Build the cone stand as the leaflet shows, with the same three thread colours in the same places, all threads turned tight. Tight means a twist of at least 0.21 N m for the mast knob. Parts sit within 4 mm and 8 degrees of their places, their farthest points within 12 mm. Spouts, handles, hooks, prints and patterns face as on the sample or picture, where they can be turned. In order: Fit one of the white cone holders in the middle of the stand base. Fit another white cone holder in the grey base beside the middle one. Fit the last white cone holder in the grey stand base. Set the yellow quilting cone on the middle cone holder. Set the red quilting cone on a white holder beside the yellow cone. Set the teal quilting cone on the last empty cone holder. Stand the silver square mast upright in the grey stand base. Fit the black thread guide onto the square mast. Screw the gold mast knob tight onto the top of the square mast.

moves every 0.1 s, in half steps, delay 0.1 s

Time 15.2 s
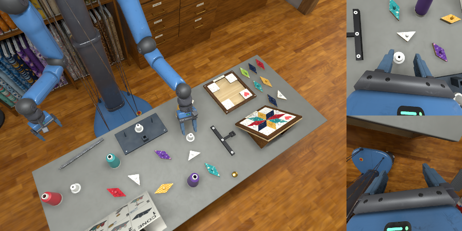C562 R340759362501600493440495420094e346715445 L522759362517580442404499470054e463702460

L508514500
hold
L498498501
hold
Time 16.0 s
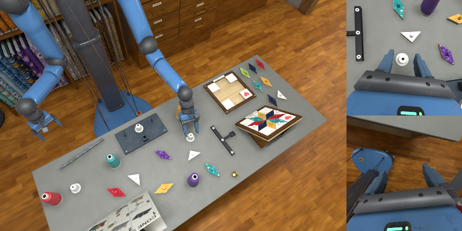C562 R339759362501600493440495420094e346715445 L524764362519580443405500469054e465700458

L498540501
L498536501
L500530500
L500522500
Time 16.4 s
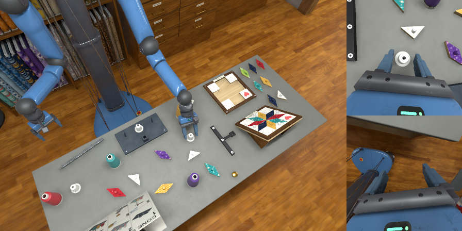C562 R339759362501600493440495420094e346715445 L524773362519580443405500469054e467699456

L500514500
hold
hold
L500500500500500500492
hold
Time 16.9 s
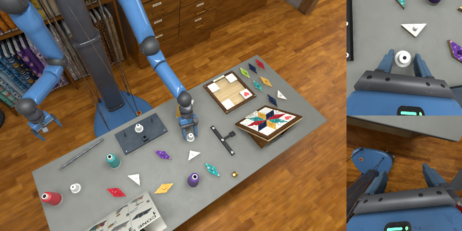C562 R339759362501600493440495420094e346715445 L524775362519580443405500469054e468697454

hold
hold
L499498502500500500492
hold
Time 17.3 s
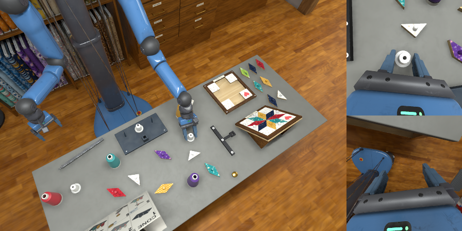C562 R339759362501600493440495420094e346715445 L524775362519580443405500469040e468697454

L500500500500500500492
hold
L500498500500500500492
hold
